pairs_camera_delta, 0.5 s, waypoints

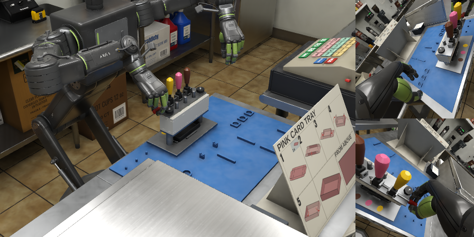R -67 -30 1405, 2 82 57, 79 34 -52, 9, tips 15 33 124, 23 57 126, 6 57 126, -10 43 56, -22 42 51. L 184 -227 1608, -1 84 55, -30 -53 80, 37, tips 15 -21 124, 24 -73 126, 6 -73 125, -10 -40 66, -22 -39 59. Base. Camera 908, 0 -84 -55

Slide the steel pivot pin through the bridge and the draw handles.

R: position x=+0 y=+0 z=+0 rotation rx=+0.1 ry=+0.1 rz=+0.0 grip=+16 thumb thumb_x=+0 thumb_y=-6 thumb_z=+0 index index_x=+0 index_y=+9 index_z=+0 middle middle_x=+0 middle_y=+9 middle_z=+0 ring ring_x=+0 ring_y=-3 ring_z=+5 little little_x=+1 little_y=-3 little_z=+4 | L: position x=+0 y=+0 z=+0 grip=-1 thumb thumb_x=+0 thumb_y=+0 thumb_z=+0 middle middle_x=+0 middle_y=+0 middle_z=+0 ring ring_x=+0 ring_y=+0 ring_z=+0 little little_x=+0 little_y=+0 little_z=+0
